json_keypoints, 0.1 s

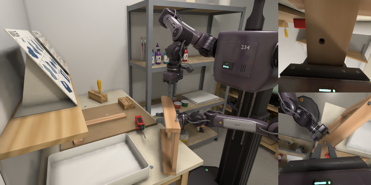R 414 -114 278, -1 -1 -100, 94 35 -1, 22. L 461 -160 129, 86 -50 0, 50 86 1, 59. Base. Camera 890 482 574, -41 -84 -36, -90 44 -1
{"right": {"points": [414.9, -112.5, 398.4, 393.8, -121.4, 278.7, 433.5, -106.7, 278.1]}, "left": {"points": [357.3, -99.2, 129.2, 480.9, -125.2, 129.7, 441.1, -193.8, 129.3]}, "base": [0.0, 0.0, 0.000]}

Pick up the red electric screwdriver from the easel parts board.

{"right": {"points": [416.5, -122.5, 415.1, 398.1, -130.1, 294.9, 437.0, -113.2, 295.3]}, "left": {"points": [356.3, -98.5, 122.2, 477.5, -128.9, 123.3, 442.6, -188.8, 121.0]}, "base": [-0.1, 0.0, 0.000]}
